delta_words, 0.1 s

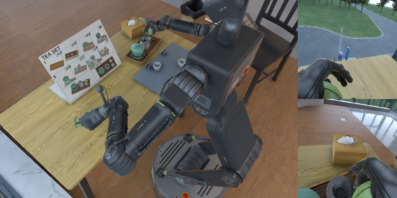R -6 1069 1352, -39 92 -9, -25 -1 97, 54, tips 15 0 124, 15 94 125, 6 43 74, -10 40 66, -21 39 59. L -296 1003 682, -53 70 48, 67 0 74, 31, tips 15 -24 124, 24 -70 125, 6 -70 125, -10 -40 66, -21 -39 60. Base. Camera 1158, 1 78 62, 100 -1 0

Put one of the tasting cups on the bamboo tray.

R right 5 up 21 near 3 tipaway 0 open 1t501500500i500500500m500500500r500500500l500500500 L right 0 open 1t500500500i500500500m501500500r500500500l500500500
